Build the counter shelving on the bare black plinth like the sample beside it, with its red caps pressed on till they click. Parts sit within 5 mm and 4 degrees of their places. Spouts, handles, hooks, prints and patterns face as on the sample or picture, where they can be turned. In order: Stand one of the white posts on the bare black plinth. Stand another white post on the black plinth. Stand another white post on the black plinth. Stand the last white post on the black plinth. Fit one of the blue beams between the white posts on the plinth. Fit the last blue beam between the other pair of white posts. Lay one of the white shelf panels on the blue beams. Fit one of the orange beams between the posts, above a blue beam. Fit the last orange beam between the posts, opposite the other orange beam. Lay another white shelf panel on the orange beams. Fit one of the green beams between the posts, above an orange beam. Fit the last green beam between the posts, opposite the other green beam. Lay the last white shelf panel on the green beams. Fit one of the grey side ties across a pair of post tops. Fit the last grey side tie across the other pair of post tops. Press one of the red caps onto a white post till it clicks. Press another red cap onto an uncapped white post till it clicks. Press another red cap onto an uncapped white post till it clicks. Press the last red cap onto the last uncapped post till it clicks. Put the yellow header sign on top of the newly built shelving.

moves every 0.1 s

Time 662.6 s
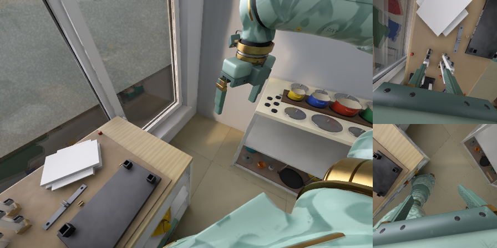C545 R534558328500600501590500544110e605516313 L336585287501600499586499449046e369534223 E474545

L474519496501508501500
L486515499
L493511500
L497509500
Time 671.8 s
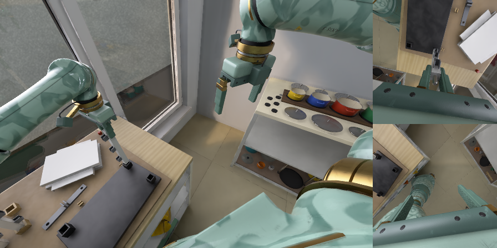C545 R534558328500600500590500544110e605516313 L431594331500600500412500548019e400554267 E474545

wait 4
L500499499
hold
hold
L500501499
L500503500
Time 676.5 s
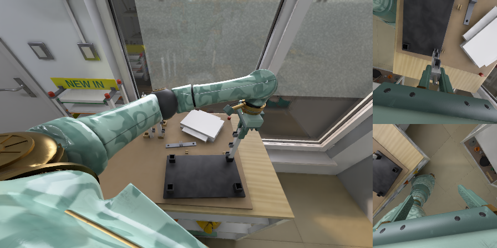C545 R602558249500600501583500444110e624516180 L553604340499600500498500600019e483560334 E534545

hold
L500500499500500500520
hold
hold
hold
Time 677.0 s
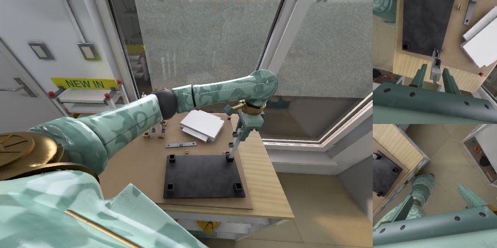C545 R602558249500600501583500444110e624516180 L553605340499600500498500600039e483560334 E534545

L499498500
L499491500
L500482500
L500475500
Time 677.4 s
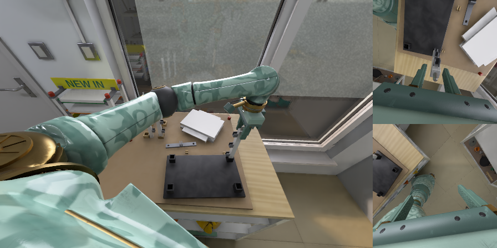C545 R602558249500600501583500444110e624516180 L553601340499600500498500600039e483558334 E534545

L499470500
L497468501
L494469504500498500500
L487477508500491500500
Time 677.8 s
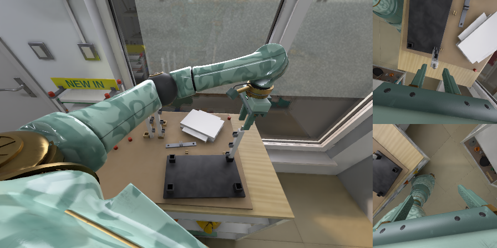C545 R602558249500600501583500444110e624516180 L552588341500600500497500600039e482549337 E534545

L479484512500483500500
L471491517500476500500
L466495521500472500500
L463498522500469500500
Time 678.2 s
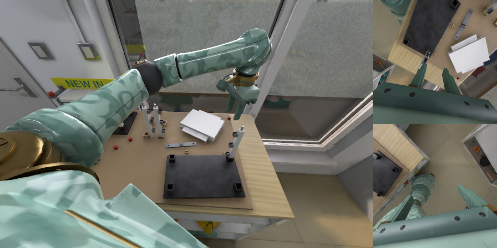C545 R602558249500600501583500444110e624516180 L541583348500600500464500593039e470543341 E534545

L461499523500467500506
L460500524500467500500
L460501524499467501500
L460501524499467501500
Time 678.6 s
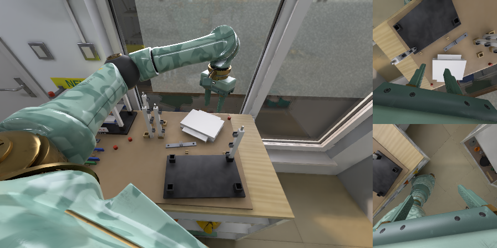C545 R602558249500600501583500444110e624516180 L524583358500600500424500565045e454540344 E534545

L460501524500467500500
L461501523500468500500
L461501523500468501500
L461501524500467501500
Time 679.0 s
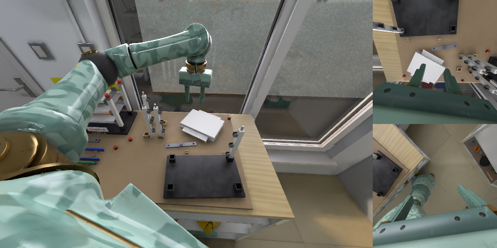C545 R602558249500600501583500444110e624516180 L506584369500600500402500519045e439538343 E534545

L461501524500468500500
L460501524501467500500
L461501524501468501500
L461500524500468501500
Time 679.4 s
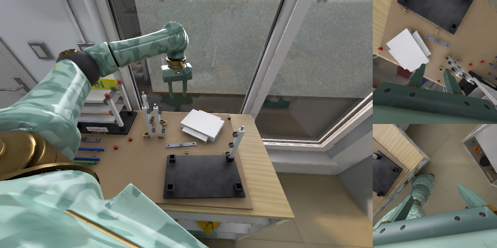C545 R602558249500600501583500444110e624516180 L489584380499600500405500470045e428537340 E534545

L461500524500467500500
L461501524500467500500
L461502523500468500500
L460501523501467501500
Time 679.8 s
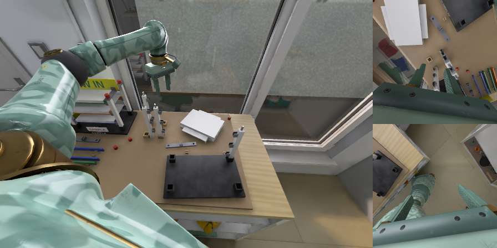C545 R602558249500600501583500444110e624516180 L471585390500600499431499427045e422536338 E534545

L461501523501468501500
L462501523500469500500
L465502521500471500500
L471503518501475501500
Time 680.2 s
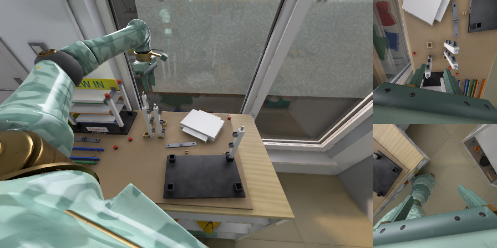C545 R602558249500600501583500444110e624516180 L454586400499600499473499404045e420536337 E534545

L476505515501480501500
L481507512500487500500
L483509510500493500500
L488510507
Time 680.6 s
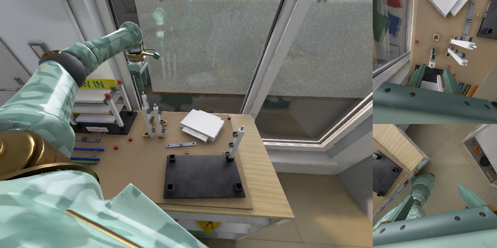C545 R602558249500600501583500444110e624516180 L445589406499600499494499400045e421537338 E534545

L493509504
L496508502501500500500
L497508501
hold
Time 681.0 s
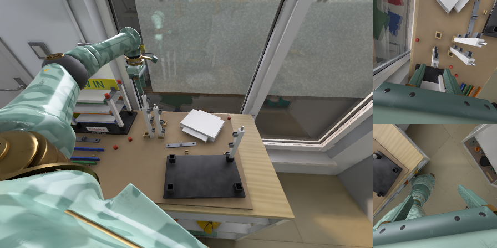C545 R602558249500600501583500444110e624516180 L442593407499600500495500400045e421539338 E534545

L499501500
hold
L500499500
hold
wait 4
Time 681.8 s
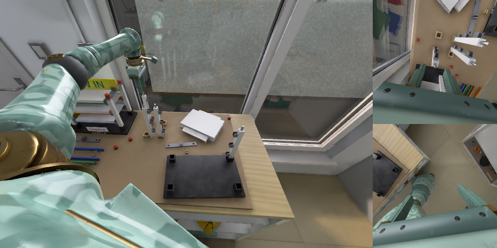C545 R602558249500600501583500444110e624516180 L442593407499600500495500400045e421539338 E534545

L500507499
L500515499
L499520500
L500521500
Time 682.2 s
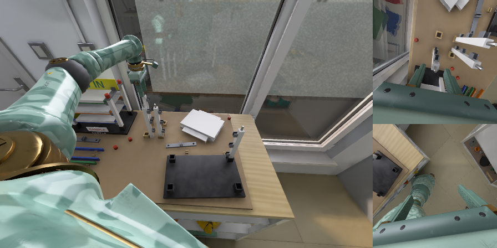C545 R602558249500600501583500444110e624516180 L442600407499600500495500400045e421541338 E534545

L500520500500501500500
L500518500
L500515499
L500512499
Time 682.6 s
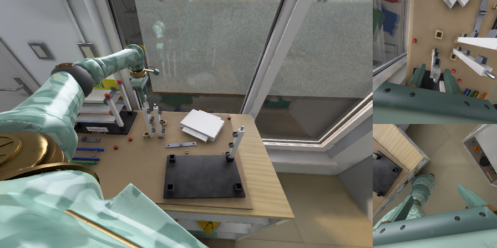C545 R602558249500600501583500444110e624516180 L442608407499600500494500400045e422545338 E534545

L499506500
hold
hold
L500499499500500500460
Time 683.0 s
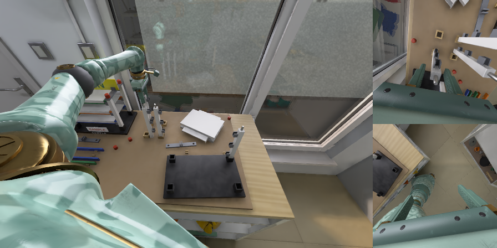C545 R602558249500600501583500444110e624516180 L442609407499600500494500400045e422545338 E534545

L500499499500500500460
L500499500500500500466
hold
hold
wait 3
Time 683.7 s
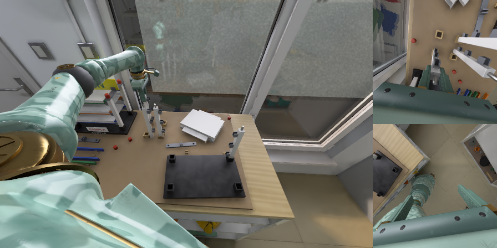C545 R602558249500600501583500444110e624516180 L442609407499600500494500400019e423545338 E534545

L500491499
L500482499
L500476500e498487499
L501473500
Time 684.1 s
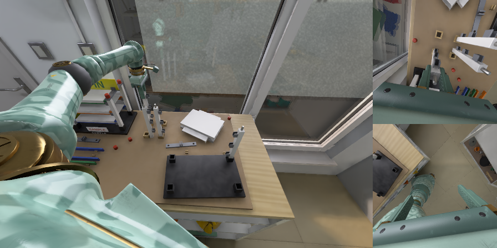C545 R602558249500600501583500444110e624516180 L442603407499600500494500400019e422542338 E534545

L503472498
L507472496500501500500
L515476493500508500500
L525481490500516500500
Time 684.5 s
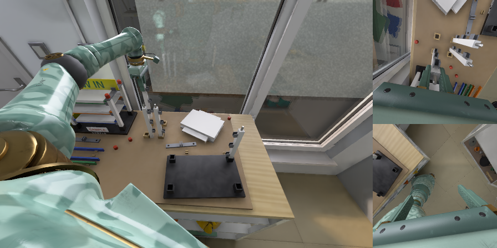C545 R602558249500600500583500444110e624516180 L446591405499600500489500401019e421538338 E534545

L535486486500522500500
L543489483500528500500
L548492480500531500500
L549494479499531500500
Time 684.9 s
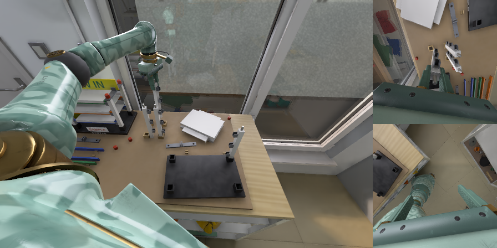C545 R602558249500600500583500444110e624516180 L464587399498600501451500413019e424537339 E534545

L549495477499532500500
L548495475500532499500
L546495472500532499500e516497505
L545494470499533500500
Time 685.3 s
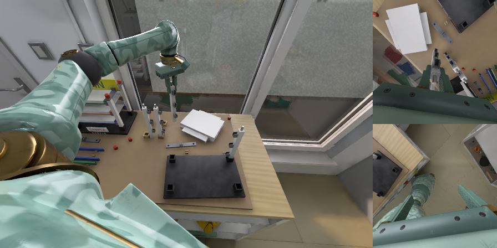C545 R602558249500600500583500444110e624516180 L486585388499600500415499447019e431537341 E534545

L543494469500532500500
L544494466500532499500
L542495465499532500500
L540494464499532500500
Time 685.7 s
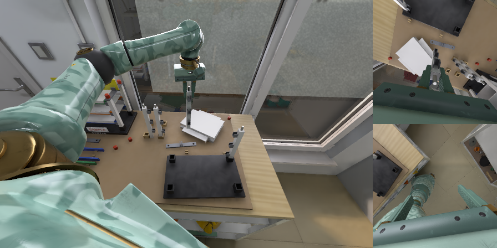C545 R602558249500600500583500444110e624516180 L505582374499600500400499493019e440537343 E534545

L540494462500532499500
L539494462500532500500
L537494461500532500500
L536495459499532500500
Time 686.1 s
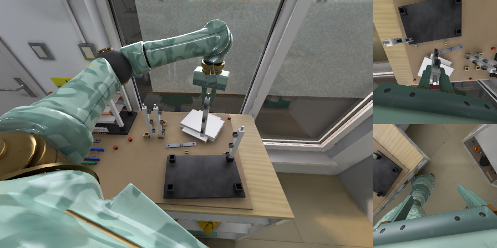C545 R602558249500600500583500444110e624516180 L522580357499600501409499542019e452537344 E534545

L534495457499532500500
L532494457500532499500
L529494455500532499500
L527495454499532500500
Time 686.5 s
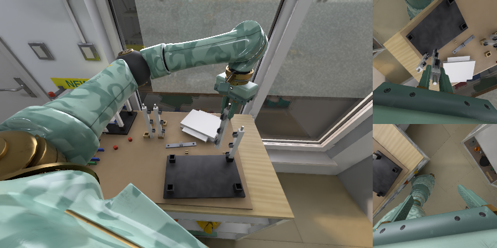C545 R602558249500600500583500444110e624516180 L537578338500600500440500580019e466538342 E534545

L526495453500532500500
L524495453500531500500
L520497458500527500500
L516499465499522500500
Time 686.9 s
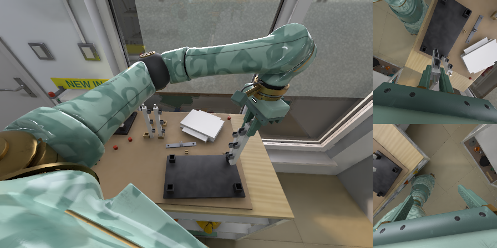C545 R602558249500600501583500444110e624516180 L547576318500600501482499598019e480538338 E534545

L514502470499516500500
L511505475500509499500
L508508482
L505510488500501500500
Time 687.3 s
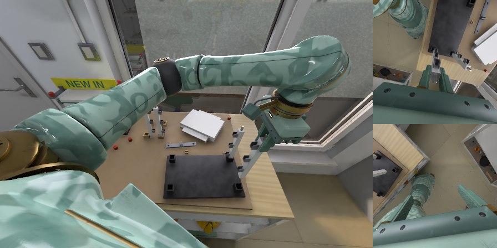C545 R602558249500600501583500444110e624516180 L553579307500600500498500600019e488540335 E534545

L503511493
L502510495
L501508497
L500506499
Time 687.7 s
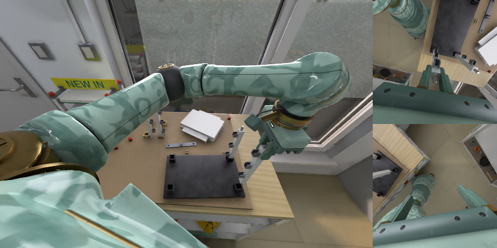C545 R602558249500600501583500444110e624516180 L554583305500600500498500600019e490544333 E534545

L499503500
hold
hold
hold
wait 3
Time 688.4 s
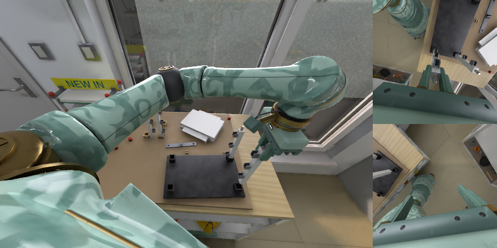C545 R602558249500600501583500444110e624516180 L554584305500600500498500600019e489545333 E534545

L500507500
L500516500499500500500
L500519500
L500518500
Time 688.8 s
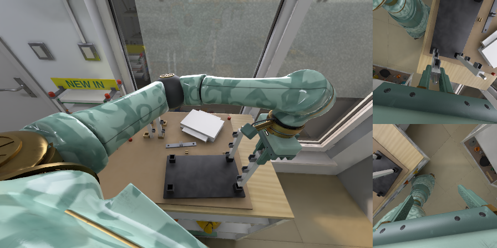C545 R602558249500600501583500444110e624516180 L554591305500600499498501600019e489549333 E534545

L499514500
L499508500
L500505500e499509499
L500504499
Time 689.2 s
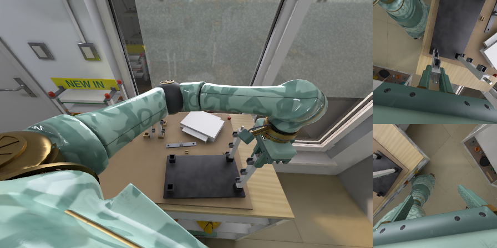C545 R602558249500600501583500444110e624516180 L554595305500600499498501600019e488554332 E534545

L500504499
L499503500
L499502500
hold
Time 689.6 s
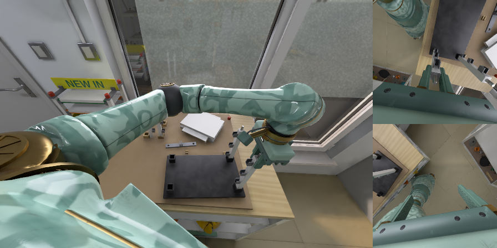C545 R602558249500600501583500444110e624516180 L554596305500600499498501600019e488555332 E534545

hold
hold
L500503499
L499508499
L499511500
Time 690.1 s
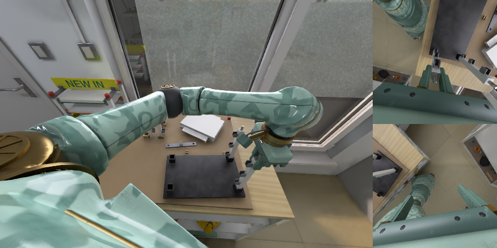C545 R602558249500600501583500444110e624516180 L554599305500600499498501600019e488557332 E534545

L499511500
L500509500
L500507500
L500506499
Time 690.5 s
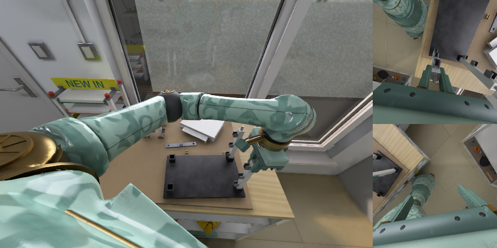C545 R602558249500600501583500444110e624516180 L554603305500600499498501600019e488560331 E534545

L499504500
L499502500
hold
hold
L500501500500500500520
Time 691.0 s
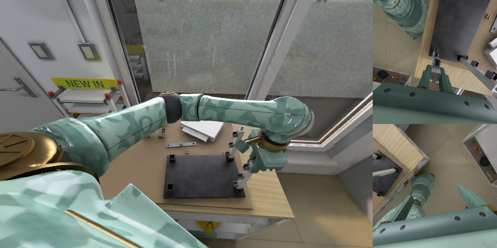C545 R602558249500600501583500444110e624516180 L554604305500600499498501600019e487561331 E534545

hold
hold
hold
L499495499
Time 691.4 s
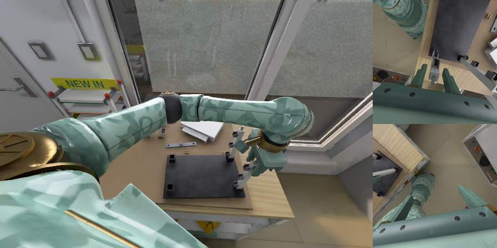C545 R602558249500600501583500444110e624516180 L554604305500600499498501600039e487561331 E534545

L499487499
L500478500
L500472500
L499469501
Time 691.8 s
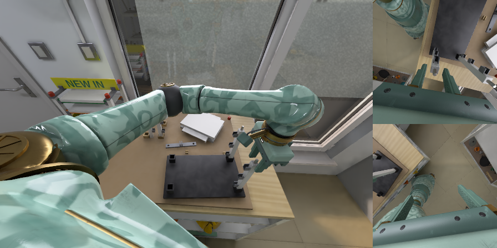C545 R602558249500600501583500444110e624516180 L554595305500600499498501600039e488554332 E534545

L496469502
L492473506500495500500
L487480510500487500500
L481488515499480500500
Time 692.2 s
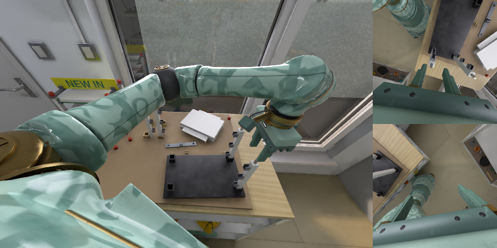C545 R602558249500600501583500444110e624516180 L551584308500600500489501599039e485544336 E534545

L475493521500474500500e471490513
L471496524500471500500e466492513
L468498526500468501500e463491512
L467500526500468501506
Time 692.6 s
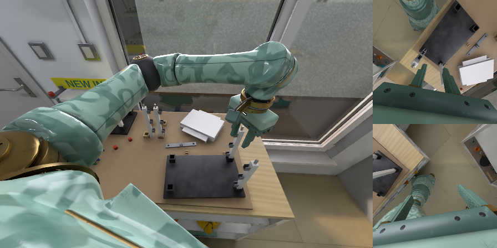C545 R602558249500600501583500444110e624516180 L539582318501600499449501586039e471540341 E534545

L467501527500467501500
L468502527500468501500
L468501527500468500500
L468501526500468500500
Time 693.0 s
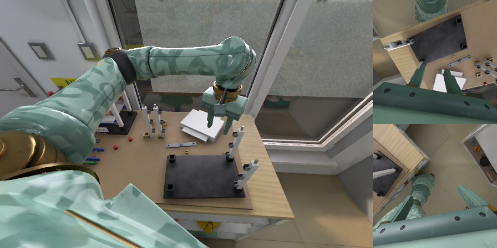C545 R602558249500600501583500444110e624516180 L524583330501600500414501551045e453537344 E534545

L467501527500467501500
L468501526500468501500
L468501527500468501500
L468501526500468501500
